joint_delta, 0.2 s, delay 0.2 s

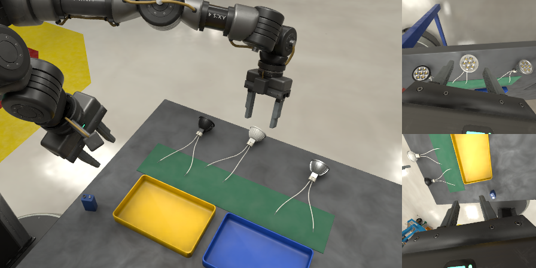R joints 119 -4 -104 101 -50 13 -157, 450 123 203, 9 34 -93, -1 -94 -35, 46. L joints 92 31 -144 23 -50 70 1, 657 496 60, 7 -40 -91, 96 -22 17, 68. Torso joints 719. Camera 837 -205 751, -31 61 -73, 89 46 1

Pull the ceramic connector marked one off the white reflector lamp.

R500500500499500500500500 L465492534491513471509500
